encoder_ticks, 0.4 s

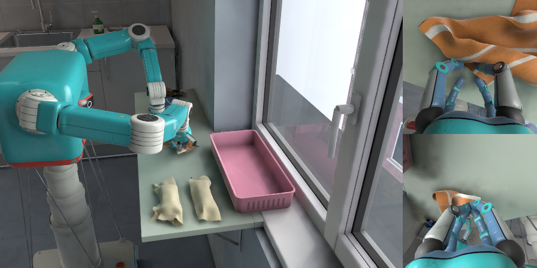R joints 79 42 -79 96 94 -57 -104, 464 -50 58, 0 42 -91, -98 16 8, 0, tips 0 -3 123, 7 0 124, 0 10 125, -7 0 119. L joints 98 41 -108 109 -89 56 70, 397 128 15, -1 0 -100, 97 -26 -1, 33, tips 0 22 123, 24 0 123, 0 -24 123, -24 0 123. Torso joints 378. Base. Camera 335 -1285 768, 15 87 -47, 98 -18 -1
2945,2530,1145,3143,3117,1404,865,0,0,-3,123,7,0,124,0,10,125,-7,0,119,3160,2516,814,3294,1032,2684,2845,33,0,22,123,24,0,123,0,-24,123,-24,0,123,378,0,0,2048

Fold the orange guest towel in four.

2929,2575,1156,3157,3134,1395,826,0,0,19,106,-26,0,96,0,-25,97,15,0,103,3155,2512,812,3287,1035,2684,2839,38,0,28,125,24,0,123,0,-24,123,-25,0,124,378,0,0,2048
